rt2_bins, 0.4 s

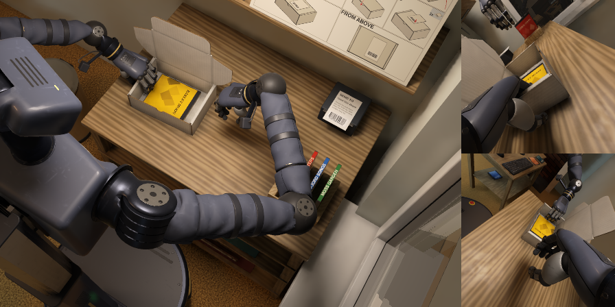R 484 -175 951, 1 -8 -100, -8 99 -8, 26, tips 15 27 124, 21 66 125, 4 69 125, -12 69 122, -27 71 109. L 494 157 801, 2 -21 -98, -9 97 -21, 24, tips 15 -28 124, 20 -66 125, 4 -66 126, -12 -66 121, -28 -69 109. Base. Camera -125 -498 2228, 37 19 -91, 52 -85 3

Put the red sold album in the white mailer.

0 122 57 135 126 128 126 180 127 126 129 128 129 128 128 128 128 128 128 128 128 128 128 128 128 128 128 128 128 192 128 128 128 128 128 128 128 128 128 128 128 128 128 128 128 128 128 128
